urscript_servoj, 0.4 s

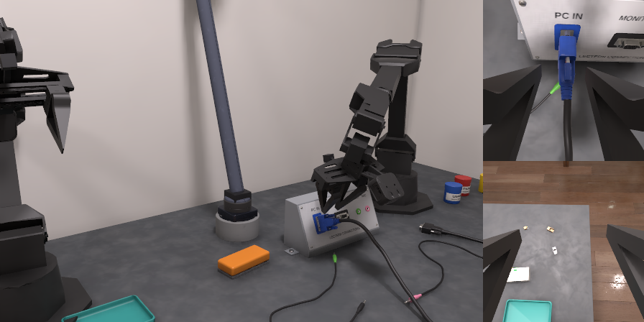R joints -8 -60 127 10 63 167, 263 -466 320, 78 5 -62, 8 -100 2, 66. L joints 60 21 87 18 86 55, 205 90 110, -38 4 -92, 3 100 3, 34. Camera 818 -562 452, -79 55 -27, 57 82 1
servoj([-0.1395, -1.0514, 2.2157, 0.1797, 1.0943, 2.9076]) # right
rq_move(0) # right
servoj([1.0489, 0.3599, 1.5152, 0.3194, 1.5077, 0.9598]) # left
rq_move(124) # left

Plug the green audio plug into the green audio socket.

servoj([1.0577, 0.4392, 1.3462, 0.2806, 1.6522, 0.8774]) # left
rq_move(151) # left
